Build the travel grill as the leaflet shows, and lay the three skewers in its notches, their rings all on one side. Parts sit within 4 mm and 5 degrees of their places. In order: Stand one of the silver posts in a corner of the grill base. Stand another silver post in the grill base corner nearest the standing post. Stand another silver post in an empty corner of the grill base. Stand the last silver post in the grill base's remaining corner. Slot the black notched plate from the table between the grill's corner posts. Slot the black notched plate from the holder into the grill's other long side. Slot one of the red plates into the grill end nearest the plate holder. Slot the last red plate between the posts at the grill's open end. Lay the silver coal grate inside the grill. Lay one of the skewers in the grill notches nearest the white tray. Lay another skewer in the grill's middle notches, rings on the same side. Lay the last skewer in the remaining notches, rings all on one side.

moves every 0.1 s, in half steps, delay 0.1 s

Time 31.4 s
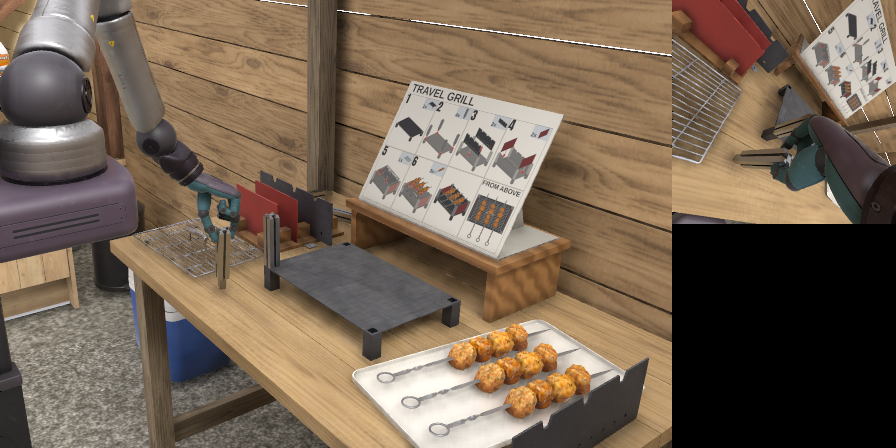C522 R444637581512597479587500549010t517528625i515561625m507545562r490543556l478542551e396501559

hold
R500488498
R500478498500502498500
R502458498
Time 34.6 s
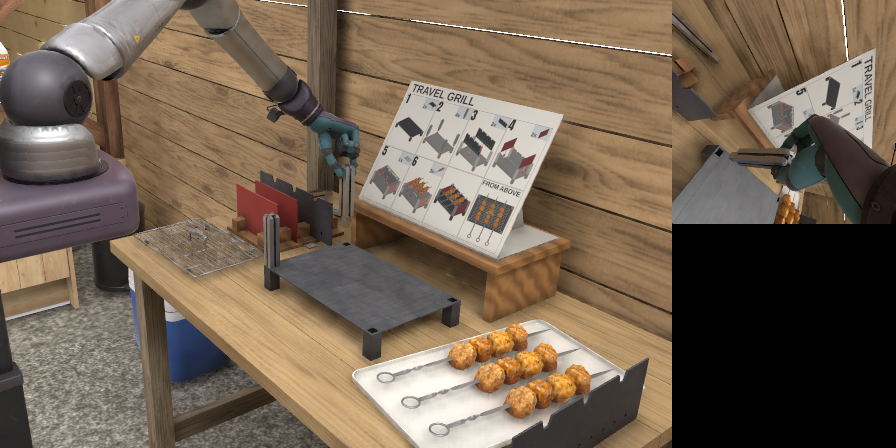C522 R507616619531587460579500561010t516528625i515561625m507545562r490543556l478542551e436515559

R500524498
hold
hold
hold
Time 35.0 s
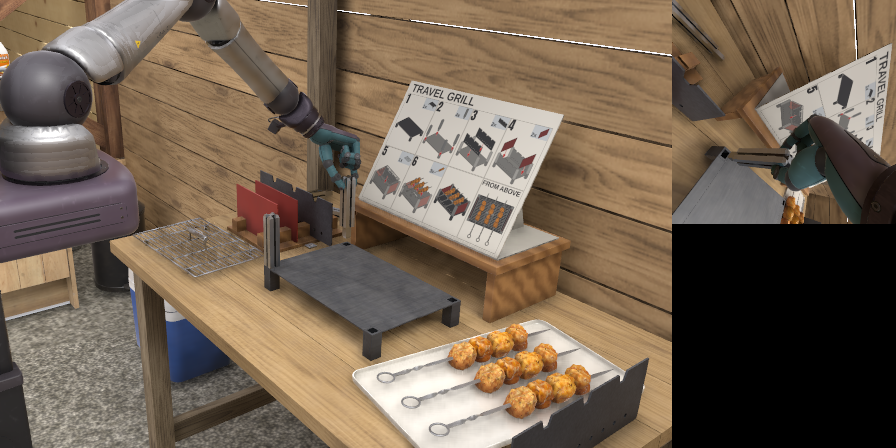C522 R507620619531587461579500561010t516528625i515561625m507545562r490543556l478542551e436518560

hold
hold
hold
hold
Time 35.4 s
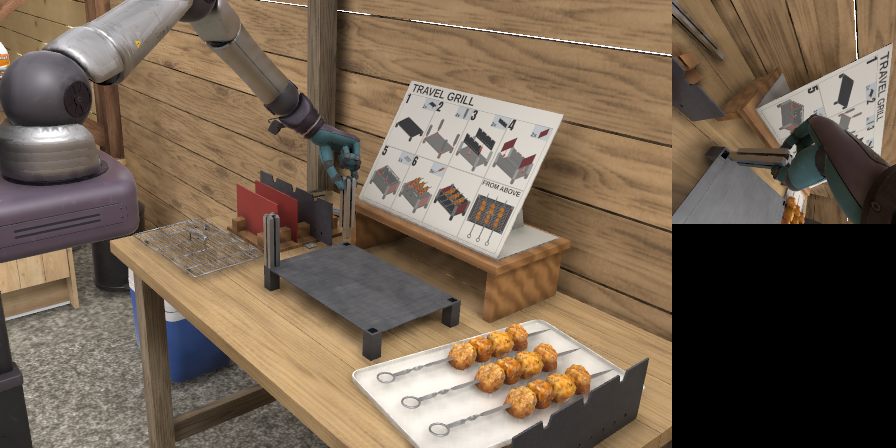C522 R507620619531587461579500561010t516528625i515561625m507545562r490543556l478542551e436518560

hold
R497496495
R496500497
R496502497t499515495
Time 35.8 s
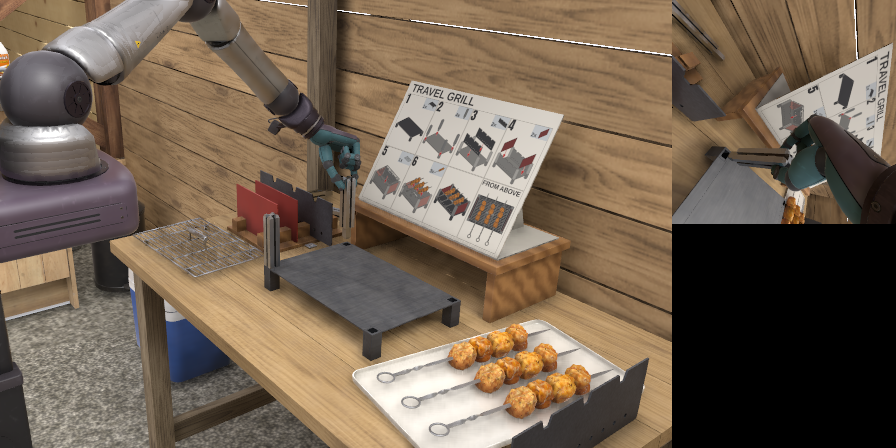C522 R507620619531587461579500561010t516528625i515561625m507545562r490543556l478542551e436518560

R498506500
R498506500502500498500
R498506500
R496506497
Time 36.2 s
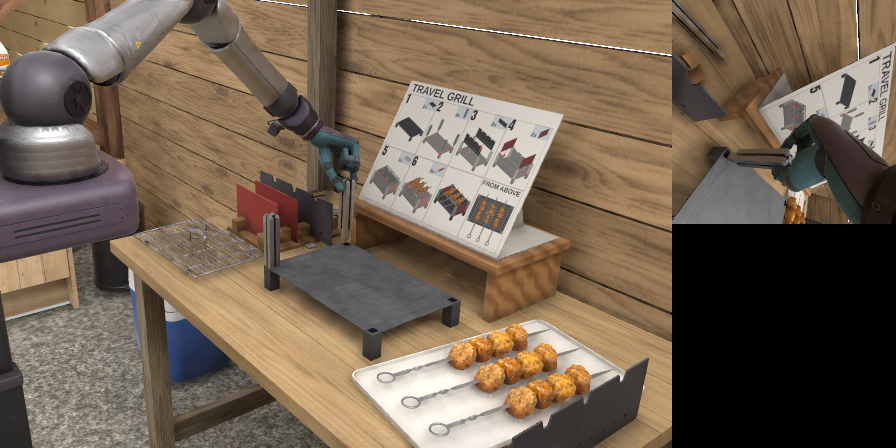C522 R507622619531587461579499561010t515529624i515561625m507545562r490543556l478542551e436519560

R496506497
R498506498
R498506498
R500508498
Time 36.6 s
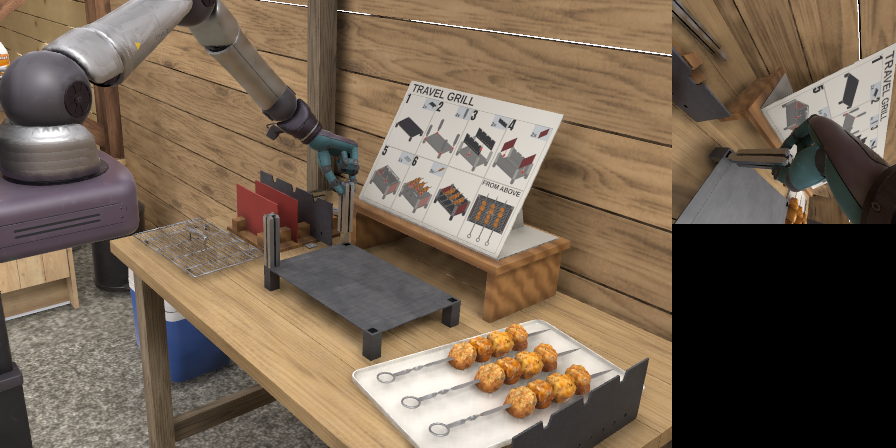C522 R507624619532587461579499561010t515529624i515561625m507545562r490543556l478542551e435520561

R501508496
R501510496
R501514494502500500500
R498494498
